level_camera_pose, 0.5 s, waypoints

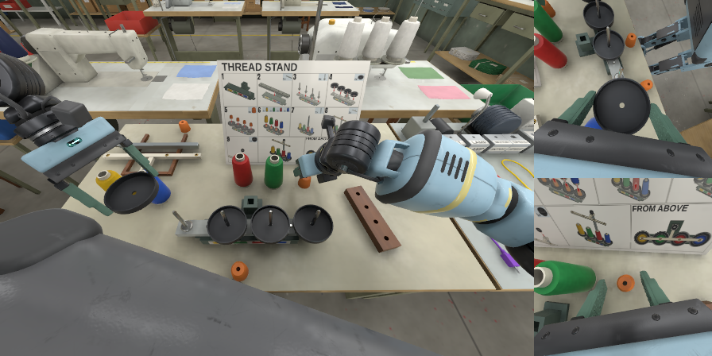R 117 393 323, -14 86 48, 96 0 27, 58. L -266 288 190, 42 87 -25, -49 -1 -87, 91. Base. Head 17 53. Camera 1221, 0 80 60, 100 0 0
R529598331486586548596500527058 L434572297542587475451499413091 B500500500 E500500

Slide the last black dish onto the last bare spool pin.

L452576291543587475451499413075
